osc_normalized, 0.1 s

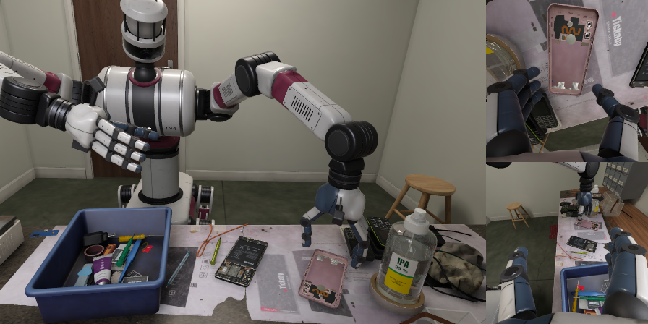R 669 77 238, 0 94 -34, 100 0 0, 126, tips 0 -75 145, 23 74 147, 0 74 147, -23 74 147. L 771 469 55, 0 1 -100, -50 -87 -1, 84, tips 0 51 145, 23 -51 147, 0 -51 147, -23 -51 147. Camera 1277 206 431, -93 12 -35, 10 99 6

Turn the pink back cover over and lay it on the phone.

[0.000, 0.000, 0.000, 0.000, 0.000, 0.000, -1.00, 0.000, 0.000, 0.000, 0.000, 0.000, 0.000, 0.000, 0.000, 0.000, 0.000, 0.000, 0.000, 0.000, 0.000, 0.000, 0.000, 0.000, 0.000, -0.44, 0.000, 0.000, 0.000, 0.000, 0.000, 0.000, 0.000, 0.000, 0.000, 0.000, 0.000, 0.000]
